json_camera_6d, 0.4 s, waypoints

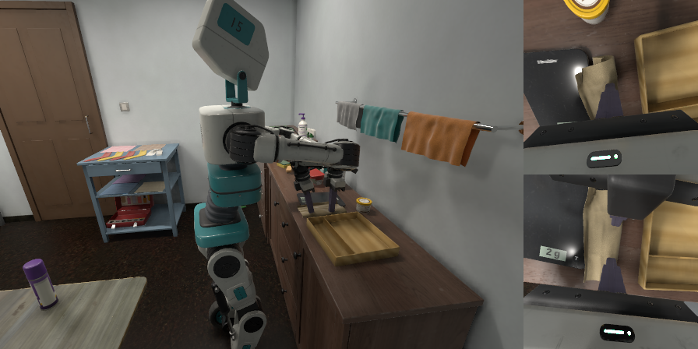R 229 164 1148, 28 89 37, 12 34 -93, 0. L 329 162 1162, 1 94 35, 13 35 -93, 0. Base. Camera 588, -2 -94 -35
{"right": {"position": [0.229, 0.164, 1.148], "rotation": [0.953, -0.303, 0.015, 0.125, 0.344, -0.931], "gripper": 0.000}, "left": {"position": [0.329, 0.162, 1.162], "rotation": [0.992, -0.059, 0.114, 0.127, 0.349, -0.929], "gripper": 0.000}, "base": [0.000, 0.000, 0.000]}

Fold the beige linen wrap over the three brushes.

{"right": {"position": [0.231, 0.168, 1.136], "rotation": [0.953, -0.304, 0.016, 0.125, 0.343, -0.931], "gripper": 0.000}, "left": {"position": [0.331, 0.168, 1.150], "rotation": [0.992, -0.060, 0.114, 0.128, 0.347, -0.929], "gripper": 0.000}, "base": [0.000, 0.000, 0.000]}
